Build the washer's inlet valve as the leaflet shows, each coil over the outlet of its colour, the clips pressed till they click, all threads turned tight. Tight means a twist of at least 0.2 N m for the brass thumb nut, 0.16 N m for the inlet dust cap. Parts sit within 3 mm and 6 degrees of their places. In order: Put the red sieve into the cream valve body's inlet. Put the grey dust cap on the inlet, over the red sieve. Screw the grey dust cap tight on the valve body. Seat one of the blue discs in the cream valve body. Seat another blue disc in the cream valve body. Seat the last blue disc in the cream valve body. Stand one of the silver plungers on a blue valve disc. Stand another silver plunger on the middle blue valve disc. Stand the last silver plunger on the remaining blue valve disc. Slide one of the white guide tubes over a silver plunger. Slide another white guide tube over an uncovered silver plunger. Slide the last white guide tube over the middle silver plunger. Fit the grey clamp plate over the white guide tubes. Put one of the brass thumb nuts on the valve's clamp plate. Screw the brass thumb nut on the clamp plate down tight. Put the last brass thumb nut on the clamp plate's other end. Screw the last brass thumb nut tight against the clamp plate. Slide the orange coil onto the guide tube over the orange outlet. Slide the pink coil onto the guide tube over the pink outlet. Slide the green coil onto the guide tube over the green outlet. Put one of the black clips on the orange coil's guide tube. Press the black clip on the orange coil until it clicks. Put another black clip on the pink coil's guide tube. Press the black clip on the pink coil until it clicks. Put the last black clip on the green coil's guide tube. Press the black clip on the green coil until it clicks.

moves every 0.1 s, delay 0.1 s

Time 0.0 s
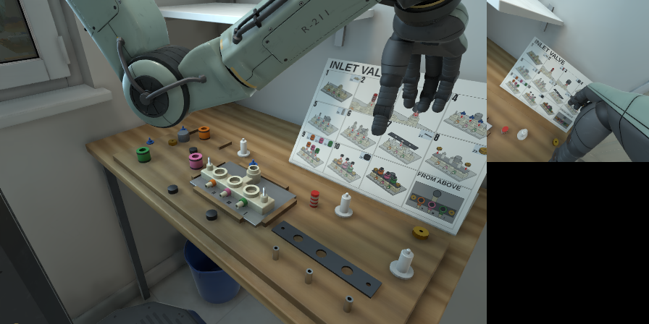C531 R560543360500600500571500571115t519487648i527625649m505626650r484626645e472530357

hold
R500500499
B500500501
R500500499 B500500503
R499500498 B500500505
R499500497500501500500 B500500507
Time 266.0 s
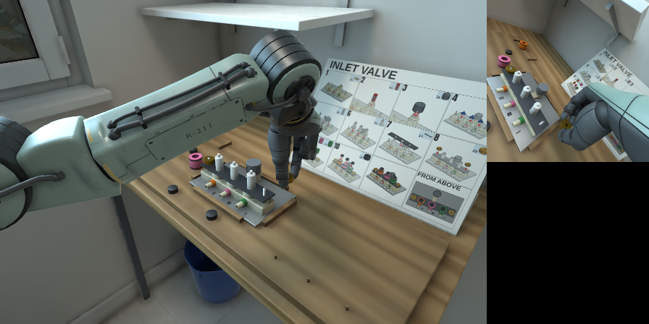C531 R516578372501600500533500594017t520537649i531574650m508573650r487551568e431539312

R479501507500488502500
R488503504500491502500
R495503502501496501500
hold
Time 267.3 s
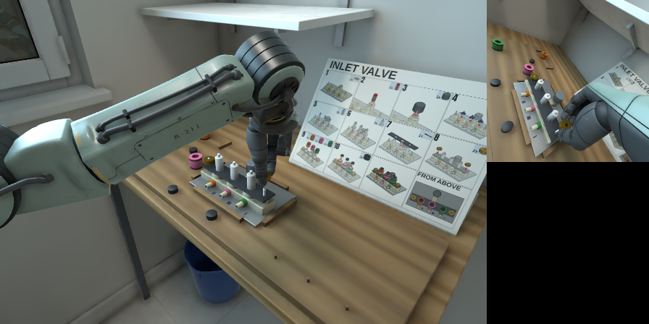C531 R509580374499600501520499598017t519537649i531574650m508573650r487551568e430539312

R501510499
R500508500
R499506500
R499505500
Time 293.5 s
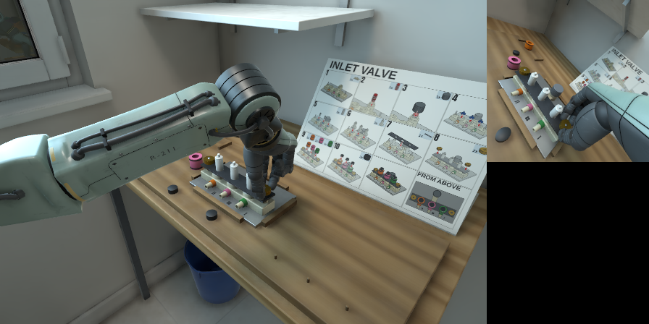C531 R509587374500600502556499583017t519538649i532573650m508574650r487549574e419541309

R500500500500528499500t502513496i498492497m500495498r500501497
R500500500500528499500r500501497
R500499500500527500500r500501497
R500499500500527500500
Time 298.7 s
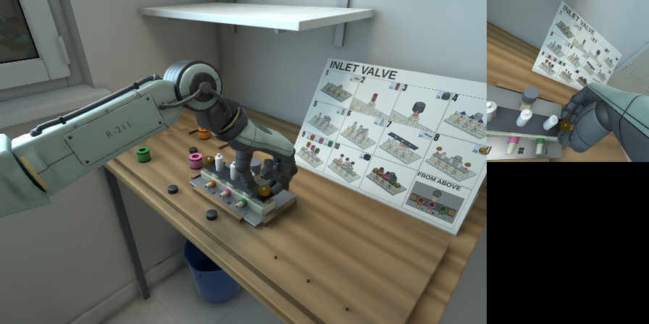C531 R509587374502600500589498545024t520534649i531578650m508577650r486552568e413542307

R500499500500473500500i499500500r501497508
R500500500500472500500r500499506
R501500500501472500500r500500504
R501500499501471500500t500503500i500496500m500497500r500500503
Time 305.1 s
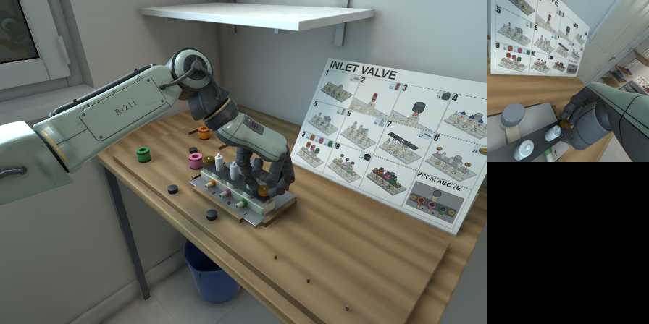C531 R509587374502600500598498481017t519538649i531573650m508574650r487552567e417541314

R500500499500475500500i500501500m500501500
R500499499500469500500i500501500m500502500
R500500500500470500500t500499500i500502500m500503500
R500500500501471500500t500498500i500503500m500503500
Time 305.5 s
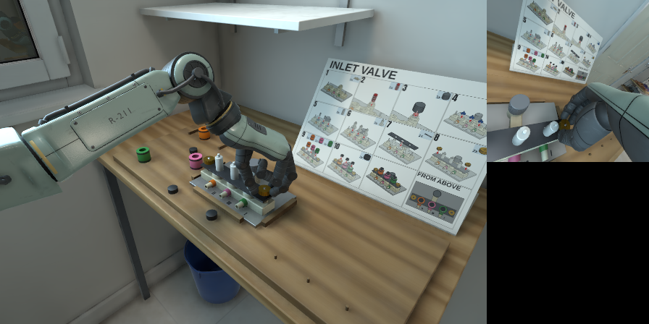C531 R509587374502600500598498522021t520536649i531576650m508577650r487552567e414542309

R500500500501471500500t500498500m500501500
R500499500501472500500r500499501
R500499500501473500500r500498505
R501499500501473500500r500497508
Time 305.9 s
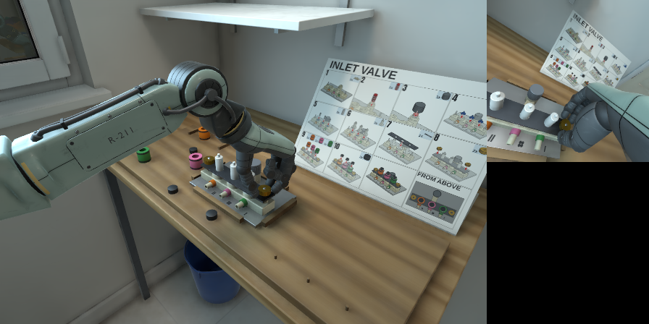C531 R509587374501600501579499561025t519534649i531578650m508578650r487551569e414542308

R501500500501472500500i499500500r500497508
R500500500500472500500t500501500i499499500r500499507
R500500499500470500500t500505500i500496500m500496500
R500500499501468501500t500506500i500495500m500495500
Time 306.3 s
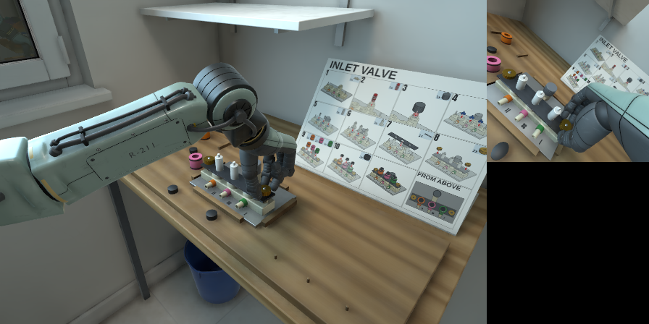C531 R509587374501600501545498589022t520536649i531577650m508577650r487548579e421541309

R501499500501471501500t500505500i500495500m500495500r500500501
R501499500500484500500t500502499i500499499m500499499
Rt500507498i499497499m500498499r500500499
Rt500512496i499495498m500497498r500500496
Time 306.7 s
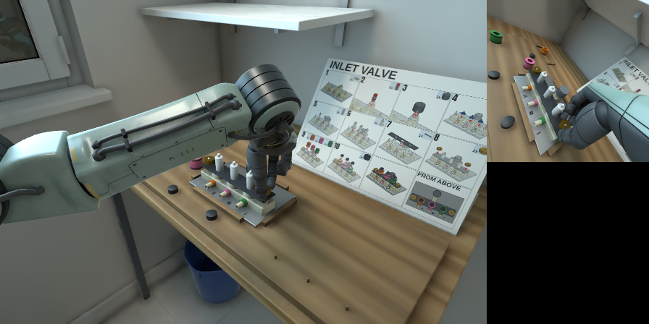C531 R509587374501600502520498598018t520538649i531575650m508574650r487548579e428540311

R499499500500505501500t500509498i499496499
R500500501500518501500t500509498i499495499r500500496
R500500501500529500500m500496499r500500497
R499499500500532499500t501510497r500500497
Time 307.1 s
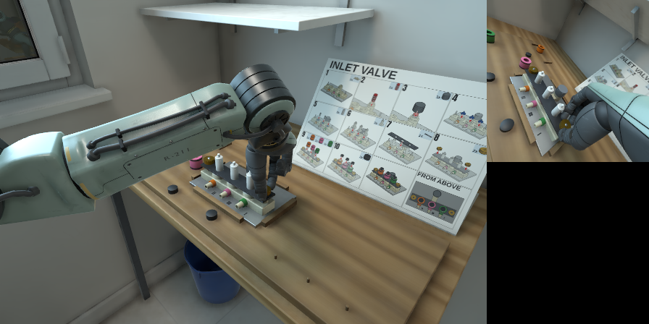C531 R509587374500600501544499590016t519538649i531574650m508574649r487549574e422541310

R499499500500530499500t501511497m500496499r500501497
R500500501500528499500t502512497i499494498m500494498r500501497
R500500501500528499500i499493498r500501497
R500500500500527500500t502513496r500501497
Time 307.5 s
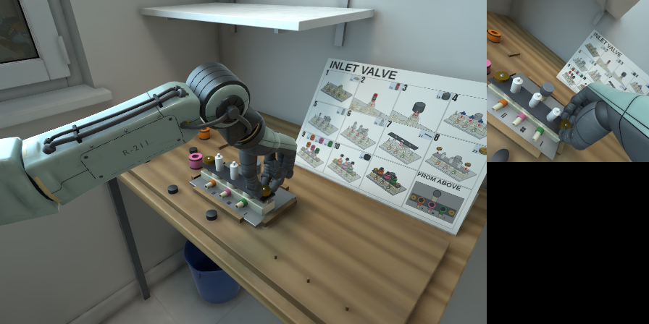C531 R509587374501600501579498561016t519539649i531574650m508574650r487550570e414542307

R500499500500527500500
R500500500500527500500r500501498
R500500500500527499500
R500499500499528500500
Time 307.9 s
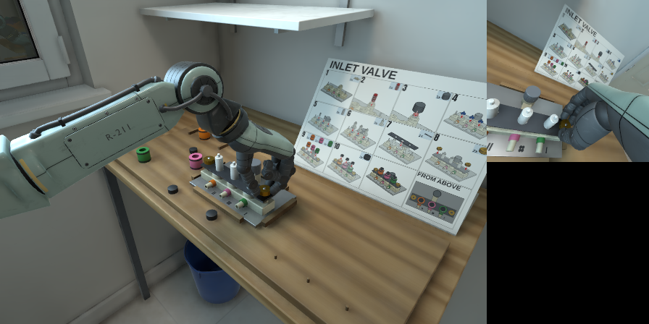C531 R509588374502600501596498529016t520539649i531574650m508574650r487551568e413542308

R500499500499529500500
R501500500500530500500t501512497r500501500
R501499500500523500500t500506499i499497499m500498499
Rt500501500i500501500m500501500r500499500
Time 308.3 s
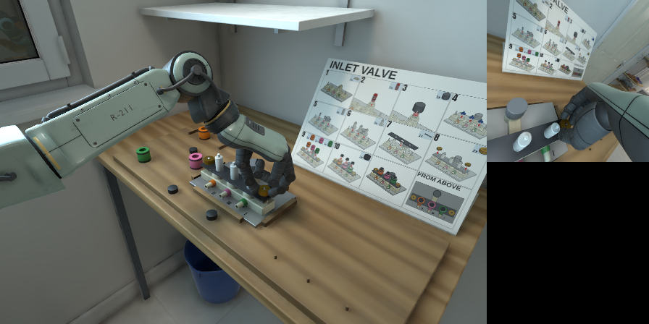C531 R509587374502600500598498483016t520538649i531574650m508574650r487552567e417541314

R500500499500493501500t500500499r500499500
R500500499500478500500t500500499i500501500m500501500
R500500499500470500500i500501500m500501500
R499500500500470500500t500499500i500502500m500502500
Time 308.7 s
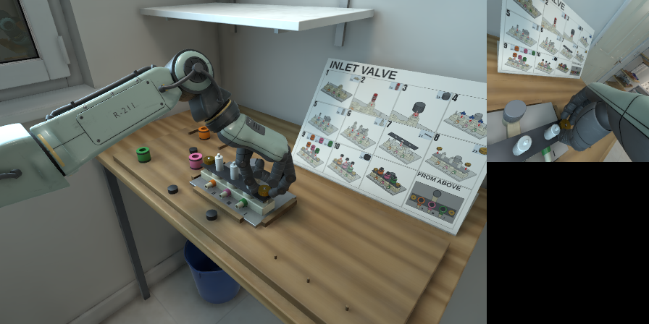C531 R509587374502600500600498509020t520537648i531576650m508575650r487551567e415541310

R500499500500471500500t500497500i500503500m500504500
R500500500501472500500m500504500
R500500500501473500500i500502500m500502500r500500501
R500500499501473500500r500498506
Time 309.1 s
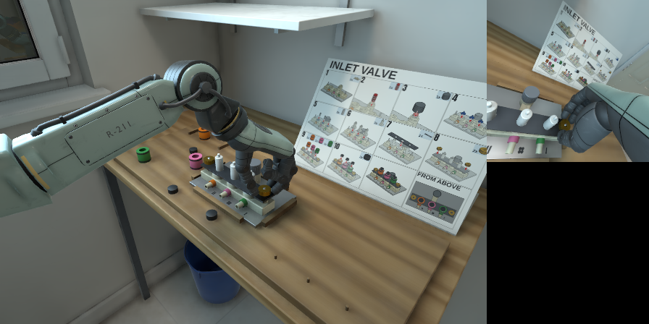C531 R509587374501600500589499545025t520534648i531578650m508579650r487551567e413542307

R500499499501473500500m500499500r500497508
R500500500500472500500t499500500i500499500r500498508
R501500500500471500500r500500506
R501500500501471501500t499502500i500496500m500497500r500501504
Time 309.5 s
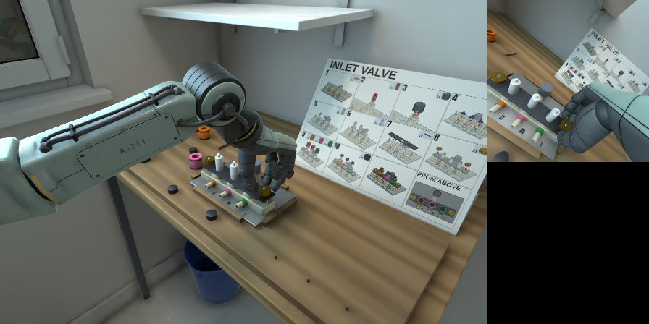C531 R509587374502600501557498582025t519534648i531578650m508579650r487548577e418541309

R500500500501469501500t500504500i500494500m500495500
R500500500500469500500t500504500i500494500m500495500r500500501
R501499500500481500500t500504500i500495500m500495500
R500500500t500502499i499497499m500499499
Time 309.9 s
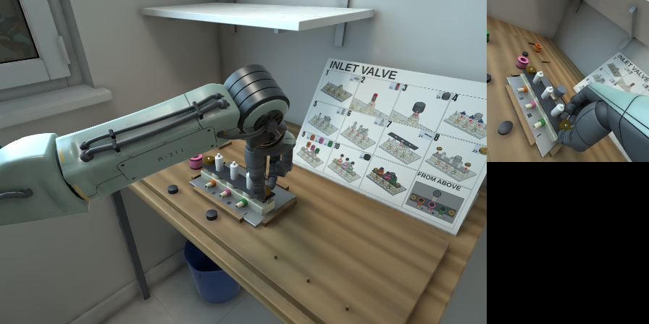C531 R509587374501600502520498598018t519536649i532573651m508574650r487549580e428540311

Rt501507498i499496498m500498498r500500497
R499500499500503501500t501512496i498494497m499496497
R500500499500515501500r500500496
R500500500500528500500t501511497i499493498m500495498r500500497
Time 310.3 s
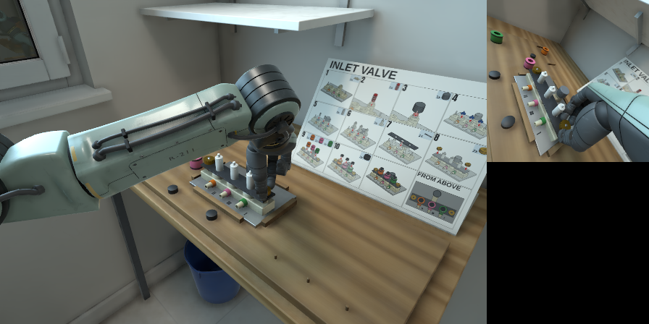C531 R509588374500600502530498595016t519538648i531573650m508573649r487549576e425540311

R499499500500532499500r500500497
R499499500500530499500r500500497
R500499500500529500500r500501497
R500499500500528500500r500501497
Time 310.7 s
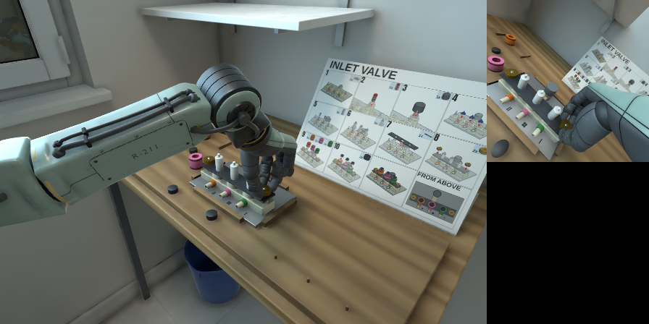C531 R509588374501600502570498571016t519538648i531573650m508574649r487549572e416542308

R500499500500527499500
R499499500499527499500r500501497
R500499500499527500500
R500500500500527500500
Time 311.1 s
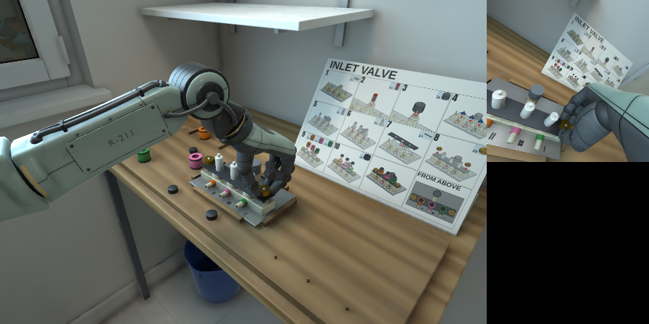C531 R509588374502600501591498541016t519538648i532573650m508574649r487550569e413542308

R500499500500528500500r500501499
R500499500500529500500
R500500500500530500500
R500499500499525500500
